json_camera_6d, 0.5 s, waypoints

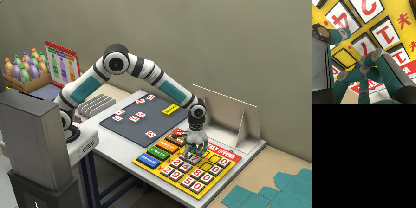R 177 234 1753, 0 86 50, 67 -38 64, 51, tips 0 -49 147, -14 4 117, 16 21 147, -15 21 147, 20 7 91. Base. Camera 1173, -4 -85 -52
{"arm": {"position": [0.177, 0.234, 1.753], "rotation": [-0.746, -0.332, 0.577, 0.666, -0.378, 0.643], "gripper": 0.051, "thumb": [0.000, -0.049, 0.147], "index": [-0.014, 0.004, 0.117], "middle": [0.016, 0.021, 0.147], "ring": [-0.015, 0.021, 0.147], "little": [0.020, 0.007, 0.091]}, "base": [0.000, 0.000, 0.000]}

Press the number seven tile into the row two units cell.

{"arm": {"position": [0.166, 0.268, 1.761], "rotation": [-0.746, -0.327, 0.580, 0.666, -0.355, 0.656], "gripper": 0.051, "thumb": [0.000, -0.049, 0.146], "index": [-0.017, 0.006, 0.113], "middle": [0.015, 0.023, 0.147], "ring": [-0.016, 0.022, 0.147], "little": [0.020, 0.007, 0.093]}, "base": [0.000, 0.000, 0.000]}
